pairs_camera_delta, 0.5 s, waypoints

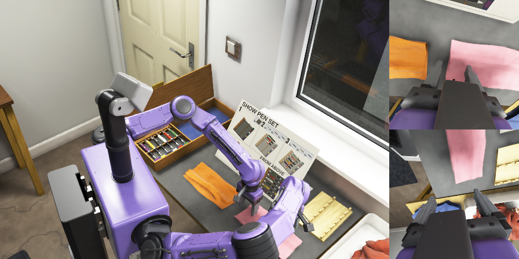R 299 342 1332, 0 75 66, 77 -42 48, 92. L 211 309 1577, 2 77 64, 65 48 -59, 57. Base. Camera 1309, 0 -75 -66

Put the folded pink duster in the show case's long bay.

R: position x=+0 y=+0 z=+0 | L: position x=+6 y=+19 z=+9 rotation rx=+0.0 ry=-0.2 rz=-0.4 grip=-23 | base forward=+0 left=+0 turn_left=+0.0
